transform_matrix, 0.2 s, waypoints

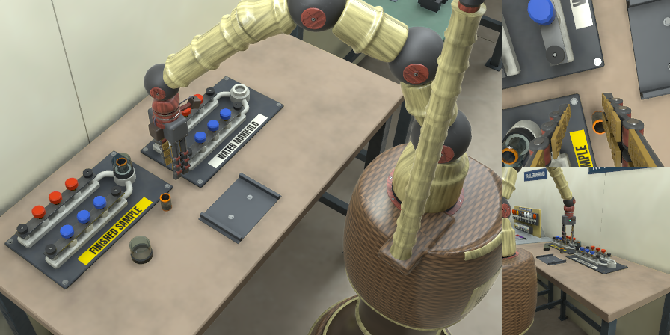R 563 331 991, 0 0 -100, -100 8 0, 42. Base. Camera -358 1042 2297, 44 -48 -76, -74 -67 0
matrix: -0.077 -0.997 0.000 0.563 -0.997 0.077 -0.004 0.331 0.004 -0.001 -1.000 0.991; gripper: 0.042
base: 0.000 0.000 0.000

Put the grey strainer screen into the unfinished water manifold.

matrix: -0.009 -1.000 -0.006 0.547 -1.000 0.009 0.000 0.387 0.000 0.006 -1.000 0.965
base: 0.000 0.001 0.000
